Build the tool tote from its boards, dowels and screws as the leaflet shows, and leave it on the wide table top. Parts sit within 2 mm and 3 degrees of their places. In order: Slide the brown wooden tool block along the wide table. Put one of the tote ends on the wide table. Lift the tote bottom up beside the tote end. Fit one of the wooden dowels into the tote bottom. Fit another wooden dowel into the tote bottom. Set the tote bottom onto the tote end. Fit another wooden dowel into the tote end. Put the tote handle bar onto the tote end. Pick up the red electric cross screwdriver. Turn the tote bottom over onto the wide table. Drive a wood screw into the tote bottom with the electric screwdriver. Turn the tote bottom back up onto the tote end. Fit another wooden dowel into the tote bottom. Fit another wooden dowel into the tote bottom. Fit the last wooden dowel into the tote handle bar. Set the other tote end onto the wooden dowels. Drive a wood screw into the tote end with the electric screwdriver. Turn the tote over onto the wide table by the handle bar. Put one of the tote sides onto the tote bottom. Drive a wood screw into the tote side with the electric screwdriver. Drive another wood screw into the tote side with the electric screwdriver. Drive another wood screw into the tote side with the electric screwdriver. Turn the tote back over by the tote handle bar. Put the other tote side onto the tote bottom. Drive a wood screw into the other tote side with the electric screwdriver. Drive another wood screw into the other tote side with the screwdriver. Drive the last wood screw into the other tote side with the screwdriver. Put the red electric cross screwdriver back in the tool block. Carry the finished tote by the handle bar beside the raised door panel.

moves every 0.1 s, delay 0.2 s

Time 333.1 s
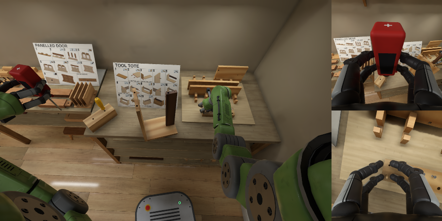C556 R564706390493595530598500522013t519485647i518515647m482515647r482485647e555632297 L392596337521534592598500478034t519525646i518474645m482474645r482525646e432620248

Li498551468m498550469r498450470
Li498551468m498550469r498450470
Li498551468m498550469r498450470
Li498551468m498550469r498450470
Rt500505500i500495500m500495500r500505500 Li498551468m498550469r498450470
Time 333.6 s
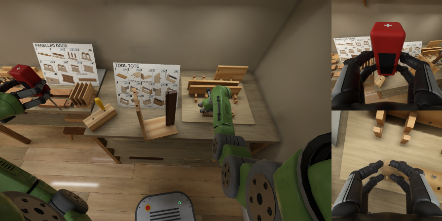C556 R564706390493595530598500522013t519485647i518515647m482515647r482485646e555632296 L392596337521534592598500478034t519525646i518474645m482474645r482525646e432620248

R500499499500501500500 Li498551468m498550469r498450470
Rt500505500i500495500m500495500r500505500 Li498551468m498550469r498450470
Rt500505500i500494500m500495500r500505500 Li498551468m498550469r498450470
Rt500505500i500495500m500498500r500502500 Li498551468m498550469r498450470
Rt500503500i500497500 Li498551468m498550469r498450470
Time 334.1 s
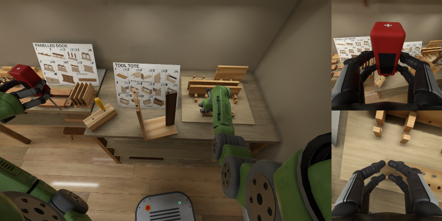C556 R564706390494595530598500521003t519491647i518510647m482511647r482489647e555632296 L392596337521534592598500478034t519525646i518474645m482474645r482525646e432620248

Rt500502498i500495497m500494497r500506497 Li498551468m498550469r498450470
Rt500505497i500491495m500489495r500511495 Li498551468m498550469r497450470
Ri500491495 Li498551468m498550469r497450470
Rt500501499i500497498m500495498r500505498 Li498551468m498550469r497450470
Ri500498499 Li498551468m498550469r497450470
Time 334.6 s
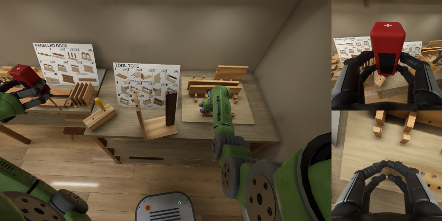C556 R564706390493595530598500521000t519494646i518506646m482510646r482490646e555632296 L392596337521534592598500478034t519525646i518474645m482474645r482525646e432620248

Li498551468m498550469r497450470
Li498551468m498550469r497450470
Li498551468m498550469r497450470
Li498551468m498550469r497451470
Li498551468m498550469r497451470
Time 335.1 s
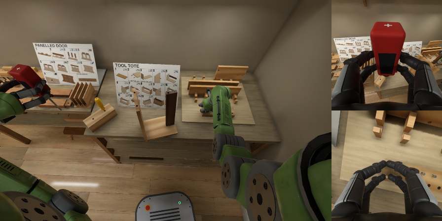C556 R564706390493595530598500521000t519493646i518506646m482510646r482490647e555632296 L392596337521534592598500478034t519525646i518474645m482474645r482525646e432620248

Li498551468m498550469r497450470
Li498551468m498550469r497450470
Li498551468m498550469r497450470
Li498551468m498550469r497451470
Li498551468m498550469r497451470
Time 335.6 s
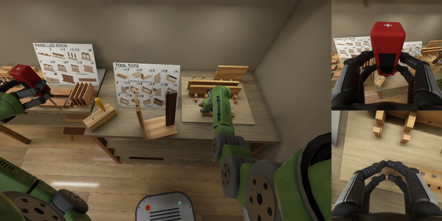C556 R564706390493595530598500521000t519493646i518506646m482510646r482490647e555632296 L392596337521534592598500478034t519525646i518474645m482474645r482525646e432620248

Li498551468m498550469r497450470
Li498551468m498550469r497450470
Li498551468m498550469r497450470
Li498551468m497550469r497451470
Li498551468m497550469r497451470
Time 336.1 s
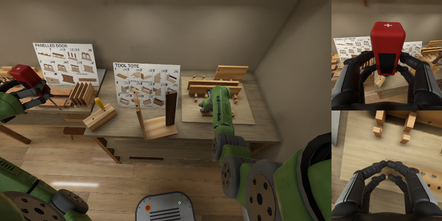C556 R564706390493595530598500521000t519493646i518506646m482510646r482490647e555632296 L392596337521534592598500478034t519525646i518474645m482474645r482525646e432620248

Li498551468m497550469r497451470
Li498551468m497550469r497450470
Li498551468m497550469r497450470
Li498551468m497550469r497451470
Li498551468m497550469r497451470
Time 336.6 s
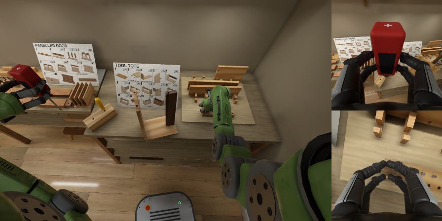C556 R564706390493595530598500521000t519493646i518506646m482510646r482490647e555632296 L392596337521534592598500478034t519525646i518474645m482474645r482525646e432620248

Li498551468m497550469r497451470
Li497551467m497550469r497451470
Li497551467m497550469r497451470
Li497551468m497550469r497450470
Li497551468m497550469r497450470
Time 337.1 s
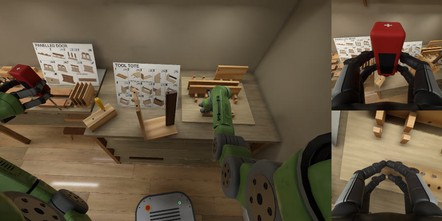C556 R564706390493595530598500521000t519493646i518506646m482510646r482490647e555632296 L392596337521534592598500478034t519525646i518474645m482474645r482525646e432620248

Li497551467m497550469r497451470
Li497551467m497550469r497451470
Li497551467m497550469r497451470
R500494499 Li497551467m497550469r497450470
R500489499 Li497551467m497550469r497450470
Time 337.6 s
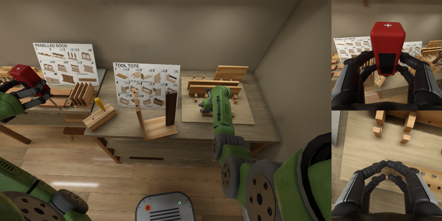C556 R564706390493595530598500521000t519493646i518506646m482510646r482490647e555632296 L392596337521534592598500478034t519525646i518474645m482474645r482525646e432620248

R501486499501499500500 Li497551467m497550469r497451470
R500485498 Li497551467m497550469r497451470
R497478500500499500500 Li497551467m497550469r497451470
R491472501 Li497551467m497550469r497451470
R480464504499498500500 Li497551467m497550469r497451470
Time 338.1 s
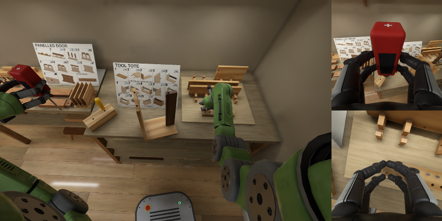C556 R564700390493595531598500522000t519493646i518506646m482510647r482490647e555632295 L392596337521534592598500478034t519525646i518474645m482474645r482525646e432620248

R469460506499497501500 Li497551467m497550469r497451470
R465460507499496501500 Li497551467m497550469r497451470
R464462507499496501500 Li497551467m497550469r497451470
R464463506499496501500e488489513 Li497551467m497550469r497451470
R464464505499497501500e487489513 Li497551467m497550469r497451470
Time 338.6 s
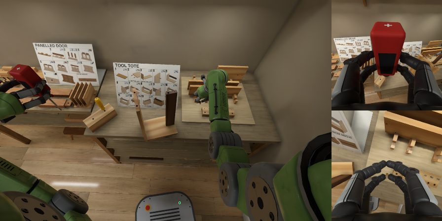C556 R550681393491595530596500526000t519493646i518506646m482510647r482490647e551629297 L392596337521534592598500478034t519525646i518474645m482474645r482525646e432620248

R463465503499496501500e486488512 Li497551467m497550469r497451470
R461466501499496501500e485487512 Li497551467m497550469r497451470
R461468499499496501500 Li497551467m497550469r497451470
R460469498499496501500 Li497551467m497550469r497451470
R460469496499496501500 Li497551467m497550469r497451470
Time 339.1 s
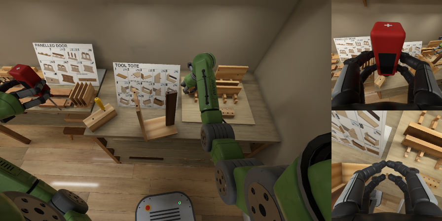C556 R530663395489595528595502533000t519493646i518506646m482510647r482490647e543623303 L392595337521534592598500478034t519525646i518474645m482474645r482525646e432620248

R460470494499496500500 Li497551467m497550469r497451470
R460470492499496500500 Li497551467m497550469r497451470
R459471490500496500500 Li497551467m497550469r497451470
R460472488500496500500 Li497551467m497550469r497451470
R460472487500495500500 Li497551467m497550469r497451470
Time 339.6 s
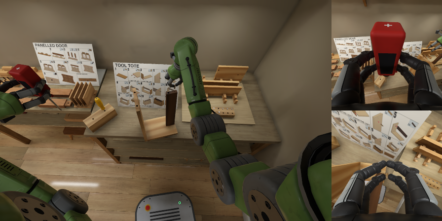C556 R508647393487596526592502539000t519493646i518506646m482510647r482490647e534616306 L392595337521534592598500478034t519525646i518474645m482474645r482525646e432620247

R460473485500495500500 Li497551467m497550469r497451470
R460475483500496500500e479487500 Li497551467m497550469r497451470
R460477480500496500500e479489498 Li497551467m497550469r497451470
R460478478500495500500e479490497 Li497551467m497550469r497451470
R461479475501495500500 Li497551467m497550469r497451470
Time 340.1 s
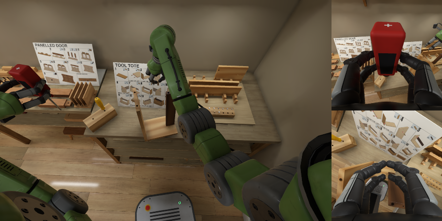C556 R486633386485596525589501546000t519493646i518506646m482510647r482490647e524608306 L392595337521534592598500478034t519525646i518474645m482474645r482525646e432620248

R462483473501495500500 Li497551467m497550469r497451470
R464489473501495500500 Li497551467m497550469r497451470
R467493474501495500500 Li497551467m497550469r497451470
R478503482 Li497551467m497550469r497451470
R490510491 Li497551467m497550469r497451470
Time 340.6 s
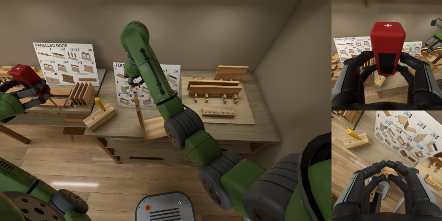C556 R465625373484595526584499554000t519493646i518506646m482510647r482490647e513604302 L392596337521534592598500478034t519525646i518474645m482474645r482525646e432620248

R499509497 Li497551467m497550469r497451470
R502503499 Li497551467m497550469r497451470
Li497551467m497550469r497451470
Li497551467m497550469r497451470
Li497551467m497550469r497451470
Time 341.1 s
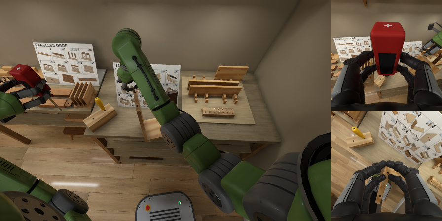C556 R460628370483595526583499556000t519493646i518506646m482510647r482490647e511606299 L392596338521534592598500478034t519525646i518474645m482474645r482525646e432620248

Li497551467m497550469r497451470
Li497551467m497550469r497451470
Li497551467m497550469r497451470
Li497551467m497550469r497451470
Li497551467m497550469r497451470
R502498498 Li497551467m497550469r497451470
R503498498 Li497551467m497550468r497451470
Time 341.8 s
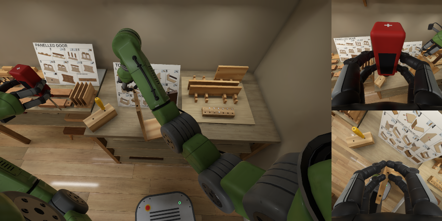C556 R460628370483595526583499556000t519493646i518506646m482510647r482490647e511606299 L392596337521534592598500478034t519525646i518474645m482474645r482525646e432620248

Li497551467m497550468r497451470
Li497551467m497550469r497451470
Li497551467m497550469r497451470
Li497551467m497550468r497451470
R502500499 Li497551467m497550468r497451470
R502500501 Li497551467m497550468r497451470
R502501501 Li497551467m497550468r497451470
R502503500 Li497551467m497550468r497451470
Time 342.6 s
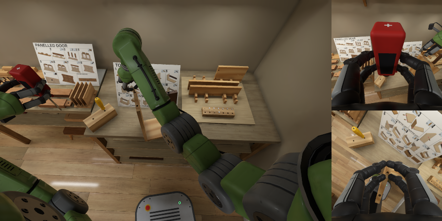C556 R461628370483595526583499556000t519493646i518506646m482510647r482490647e511606299 L392596337521534592598500478034t519525646i518474645m482474645r482525646e432620248

R502504499 Li497551467m497550468r497451470
R501504499 Li497551467m497550468r497451470
Li497551467m497550468r497451470
R502501498 Li497551467m497550468r497451470
Li497551467m497550468r497451470
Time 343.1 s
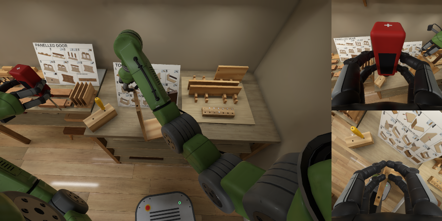C556 R461630370483595526583500556000t519493646i518506646m482510646r482490646e511607299 L392596337521534592598500478034t519525646i518474645m482474645r482525646e432620248

Li497551467m497550468r497451470
Li497551467m497550468r497451470
Rt500499500i500500499m500497499r500503499 Li497551467m497550468r497451470
Rt500489501i500511501m500508500r500492500 Li497551467m497550468r497451470
Rt500478501i500523501m500520500r500480500 Li497551467m497550468r497451470
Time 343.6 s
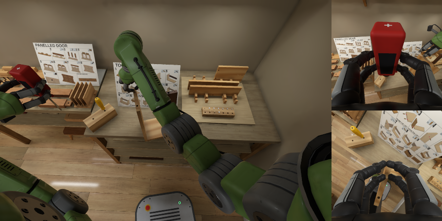C556 R461630370483595526583500556000t519493646i518506646m482510646r482490646e512607299 L392596338521534592598500478034t519525646i518474645m482474645r482525646e432620248

Rt500476500i500526501m500523500r500477500 Li497551467m497550468r497451470
R501498499 Li497551467m497550468r497451470
Li497551467m497550468r497451470
Rt500498500 Li497551467m497550468r497451470
Li497551467m497550468r497451470
